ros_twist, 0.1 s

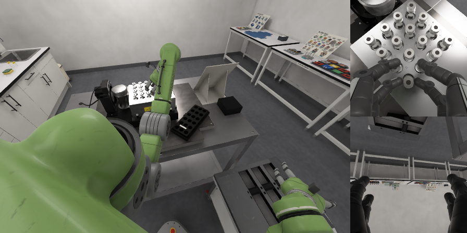R 500 -169 1178, 79 -22 -57, 28 96 0, 126, tips 18 -74 147, 18 74 147, -18 74 147, -18 -74 147. L 483 576 1238, -10 49 -87, 98 20 0, 27, tips 18 22 147, 18 -21 147, -18 -17 145, -18 17 145. Base. Head 42 46. Camera 93 55 1681, 52 46 -72, 67 -74 0

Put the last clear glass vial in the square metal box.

right_twist: {linear: {x: 0.000, y: 0.000, z: 0.000}, angular: {x: 0.00, y: 0.00, z: 0.00}}
right_gripper: {position: 0.126}
right_thumb: {thumb_x: 0.000, thumb_y: 0.000, thumb_z: 0.000}
right_index: {index_x: 0.000, index_y: 0.000, index_z: 0.000}
right_middle: {middle_x: 0.000, middle_y: 0.000, middle_z: 0.000}
right_ring: {ring_x: 0.000, ring_y: 0.000, ring_z: 0.000}
left_twist: {linear: {x: 0.008, y: -0.006, z: 0.066}, angular: {x: 0.00, y: 0.00, z: 0.00}}
left_gripper: {position: 0.028}
left_thumb: {thumb_x: 0.000, thumb_y: 0.000, thumb_z: 0.000}
left_index: {index_x: 0.000, index_y: 0.000, index_z: 0.000}
left_middle: {middle_x: 0.000, middle_y: -0.003, middle_z: 0.014}
left_ring: {ring_x: 0.000, ring_y: 0.007, ring_z: 0.014}
cmd_vel: {linear: {x: 0.000, y: 0.000}, angular: {z: 0.00}}
head: {pan: 0.00, tilt: 0.00}
